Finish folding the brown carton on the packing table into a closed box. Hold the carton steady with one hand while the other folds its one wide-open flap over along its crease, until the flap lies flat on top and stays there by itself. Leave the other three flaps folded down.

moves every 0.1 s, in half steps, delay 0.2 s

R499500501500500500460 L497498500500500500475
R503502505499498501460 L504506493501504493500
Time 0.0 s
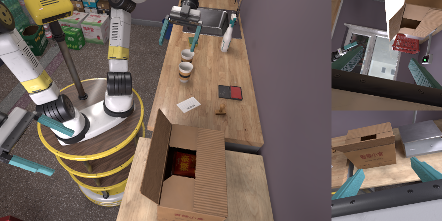C550 R434627315579560488488496401110e361582409 L513604412473545415595501470110e453600499

R513508512496496504460 L516520479503510484500
R528516517492494506500 L530536463507518474500
R541524526489492509460 L544550448511526461500
R546528530489490512460 L552558439512530454500e569484459
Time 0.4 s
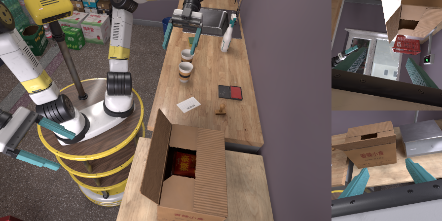C550 R438629317578561488491493401070e361582409 L517609407471551419592491462085e459598496

R546528530489490512460 L552560436510530453500e567484455
R547530529489490512460 L552562436510530453500e558484450
R547530529488490511466 L553562438513530453500e551482446
R548528527488490511500 L553562438511530451500
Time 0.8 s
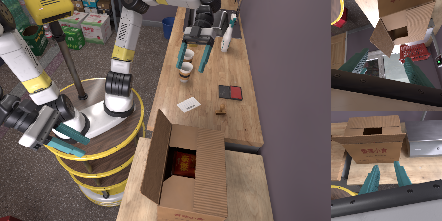C550 R448635323573567489499484401030e362582410 L529622394474566430573466441085e473594486

R547528526488490511500 L552562439510530453500
R547530526489490512500 L552564439510530453500
R548532524489490512500 L552564439511530451500e535492448
R548532521488488511500 L549566439511528451500e534494453
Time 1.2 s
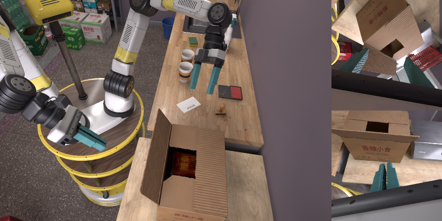C550 R460642329568573488509476403000e363581409 L541636380484579441542451423085e483591474

R546532520488488511500 L548570441511528451500
R545530516489490512500 L542568447510528456500
R539526511491492510500 L533562454509524460500
R532522507492494506500 L522554466507520466500
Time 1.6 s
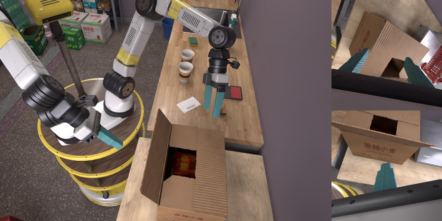C550 R470649333562577487519469407000e367580403 L551651367500587450506450414085e490591464

R521518503493494505500 L510544477504514474500
R513510501 L502528489503508484500
L500510497
hold
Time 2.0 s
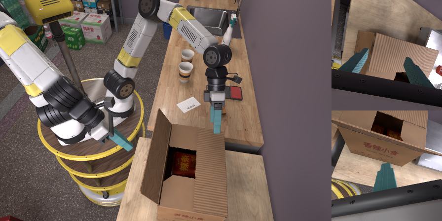C550 R476653334559579485524465409000e370579398 L555661361511588453487454412085e492591461

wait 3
L496498502
R494500500
L495496503
hold
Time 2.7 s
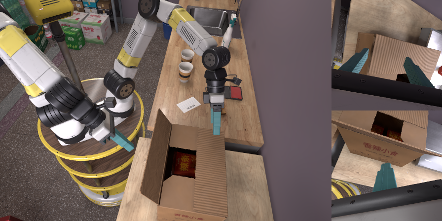C550 R476653333559579485524465409000e370579398 L555661361512588453486455412085e491590461

L496498502
hold
L497504500
L499518499
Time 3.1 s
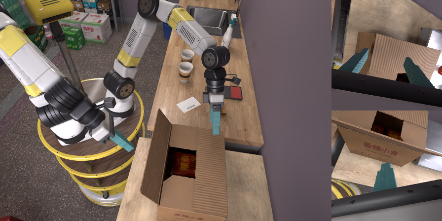C550 R476653333559579485524465409000e370579399 L554661361512588453486455412085e491590461

L498534496
L498544493500502500500
L497548492
L497540492
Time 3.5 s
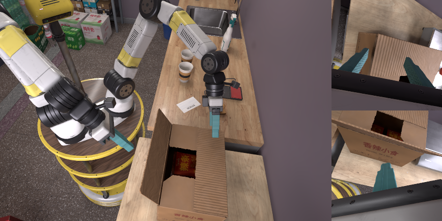C550 R476653333559579485524465409000e370579399 L555668360511588453486455412085e494592460

L497530492500500500497
L497520492500500500496
L497510495
L497504497
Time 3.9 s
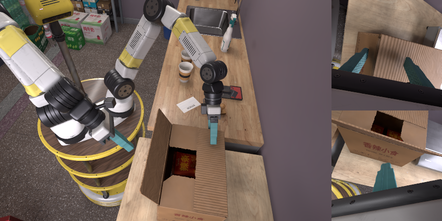C550 R476653333559579485524465409000e370579399 L555675358511588453486455412085e497593459

hold
hold
hold
L497502500
L497502500500500500496
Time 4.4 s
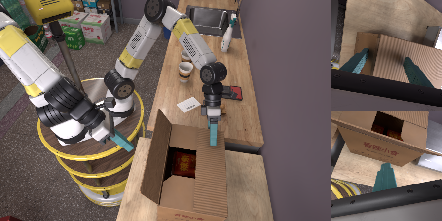C550 R476653333559579485524465409000e370579398 L555675357511587453486454412084e498594459

hold
hold
hold
R524506497 L496502499501500499508
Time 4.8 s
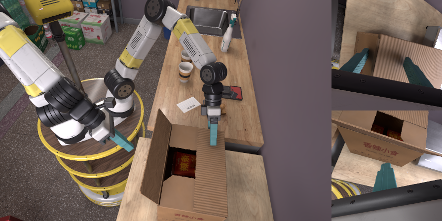C550 R476653333559579485524465409000e370579398 L555675357510587452486454412083e498594459

R549512493499500501500
R566512489
R569506489500502500500
R562494491501502501500
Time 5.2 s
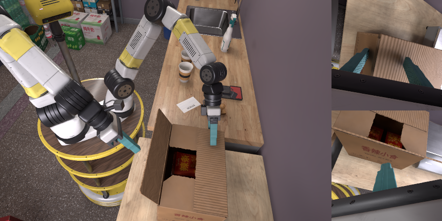C550 R486655332558580485525465410000e375578389 L555675358511587452486454412083e498594459

R556480491500500503500
R559480491500500503500
R565490491502500504500
R569502489500500506500
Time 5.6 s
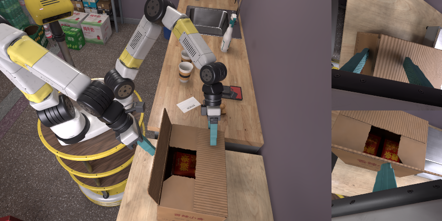C550 R500653330556581485525466409000e382578375 L555675358511587452486454412083e498594459

R570512490500500506500
R566526492502500504500
R556538491502500504500
R541542493500500503500
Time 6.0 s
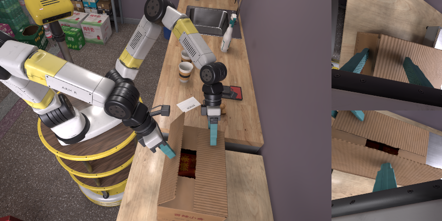C550 R515656327552584486526469409000e395583359 L555675358511587452486454412082e497593459

R528538496500500503500
R515532498500500503500
R508526497
R503518500501500501500
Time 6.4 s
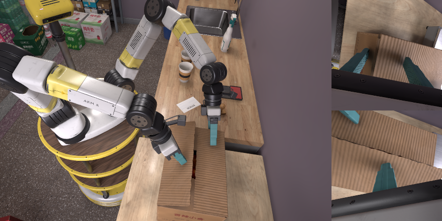C550 R523665326550586487527470409000e404587352 L555675357511587453486454412082e497593459

R500512500
R500510500
R499508499
R499506499
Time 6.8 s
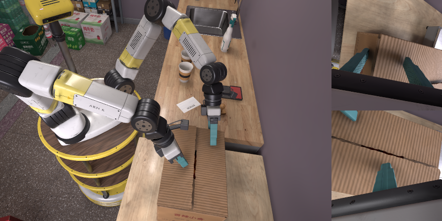C550 R524668326549586488528471408000e406588351 L555675357511587453486454412082e497593459

R497504500
hold
hold
R492484503 L496488507501500499528
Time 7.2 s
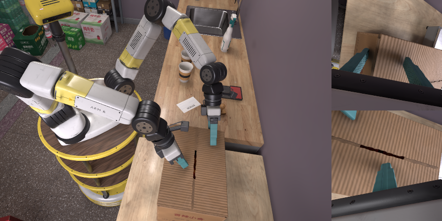C550 R524669326549586487528471408000e407588351 L555675357511587453486454412082e497593459

R486464506499500501540 L494468516
R472440513500500500540 L483444531
R460426518500500500540 L474426541e452482527
R450424523500500500540 L466422544
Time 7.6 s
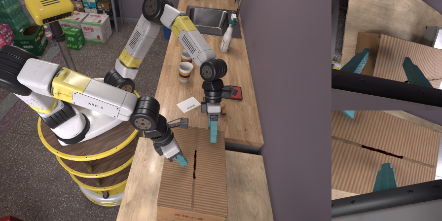C550 R521662327549586487528471408000e403586354 L554669361511588453485455412081e492591461

R448426526500500500540 L459426543
R442430526500500500540 L450430544499500501500
R442436526500500500540 L447434541e469510553
R450448523500500500540 L454446534e481512545
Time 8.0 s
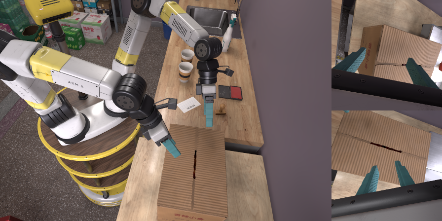C550 R510646332549586487528471408060e392581364 L545653370511587453486454412110e481589470

R463462518500500500530 L465460525
R478480510 L480478514
L490492505
R497500500
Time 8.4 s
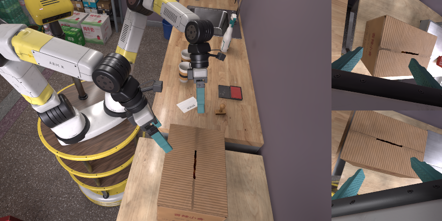C550 R502638336549586487528470409110e385579373 L538645376511587452486454412110e477591478

hold
hold
hold
hold
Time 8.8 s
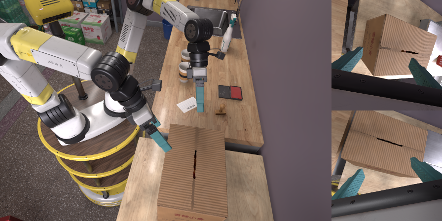C550 R503638336549586487528471408110e386579373 L538645376511587453486454412110e477591478

hold
hold
hold
hold
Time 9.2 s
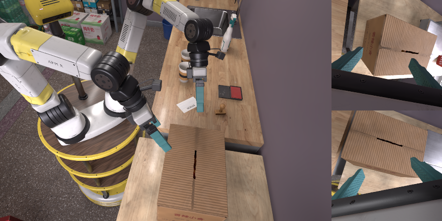C550 R503638336549586487528471408110e385579373 L538645376511587452486454412110e477591478

hold
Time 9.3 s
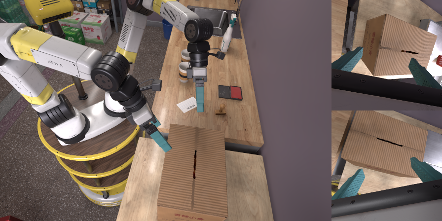C550 R503638336549586487528471408110e385579373 L538645376511587452486454412110e477591478

hold
hold
hold
hold
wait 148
done
